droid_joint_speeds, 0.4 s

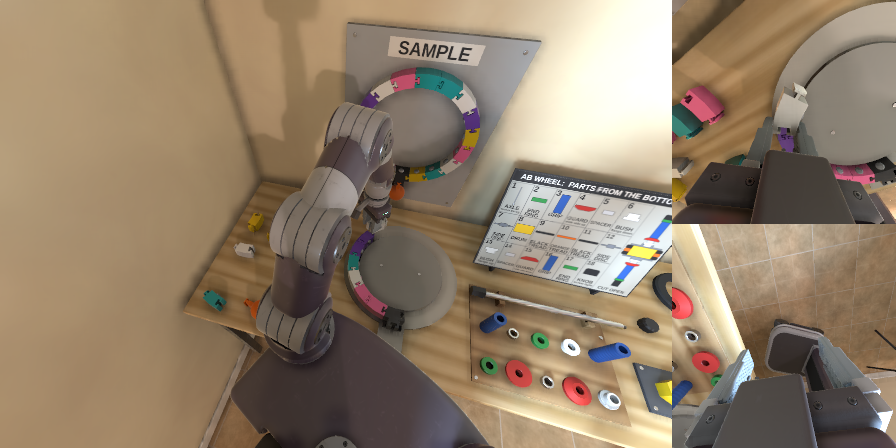R joints 55 12 23 134 1 11 8, 198 -383 835, 0 0 -100, -90 -43 0, 94. L joints 13 28 31 90 0 31 -30, 450 279 809, 0 0 -100, -30 -96 0, 31. Torso joints 629. Base. Head 40 54. Camera -2 46 1496, 45 38 -81, 64 -77 0

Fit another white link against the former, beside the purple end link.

[0.00, 0.00, 0.00, 0.00, 0.00, 0.00, 0.00, 0.00, -0.05, 0.08, -0.02, -0.08, -0.03, 0.03, 0.04, 1.00, 0.000, 0.000, 0.000, 0.000, 0.00, 0.00]
